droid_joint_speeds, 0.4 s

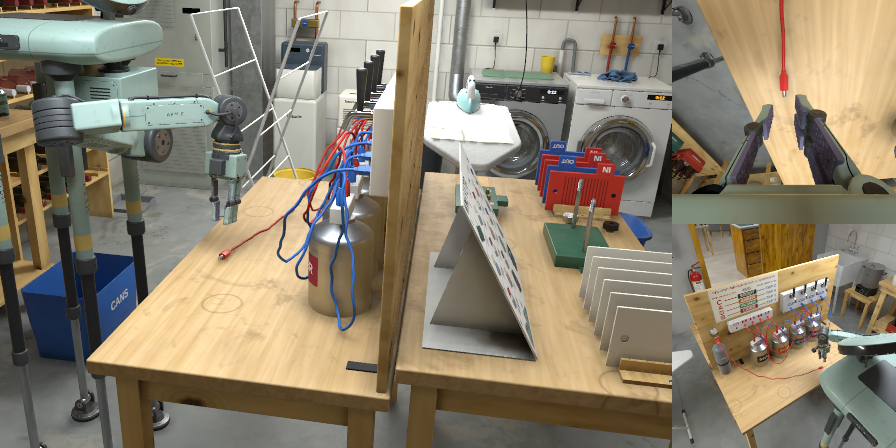R joints 99 107 -73 135 109 -96 140, 500 -176 914, -3 -15 -99, 98 -20 0, 27. Torso joints 614. Base. Camera 1012 -1553 1458, -16 92 -36, 98 18 3

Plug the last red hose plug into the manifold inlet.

[-0.07, -0.11, -0.24, 0.12, -0.23, 0.13, 0.08, 0.77, 0.000, 0.000, 0.000, 0.000]
